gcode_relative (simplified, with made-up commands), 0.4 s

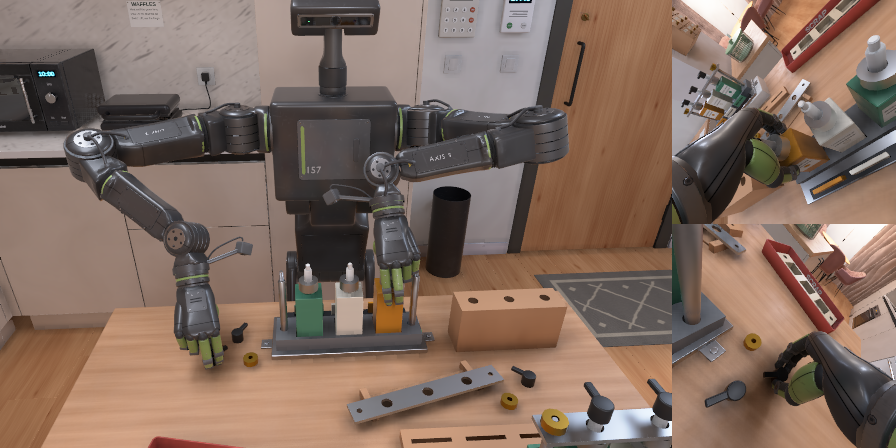R 460 -242 18, -1 0 -100, 97 25 -1, 15, tips 16 30 124, 24 60 125, 6 59 125, -9 41 57, -21 40 52. L 410 95 122, -2 14 -99, -100 -1 2, 44, tips 15 -16 124, 24 -74 125, 6 -74 125, -10 -43 56, -22 -42 51. Base. Camera 1160 -41 664, -88 4 -47, 4 100 0

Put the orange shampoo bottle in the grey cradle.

T1 G91 G1 X0.0 Y0.0 Z0.0 A0.0 B0.0 C0.0 S0.4
T1 M100 (ring) -0.9 0.7 -0.4
T1 M100 (little) -0.4 1.0 -0.8
T2 G91 G1 X0.7 Y1.7 Z-9.0 A0.0 B0.0 C0.0 S28.8
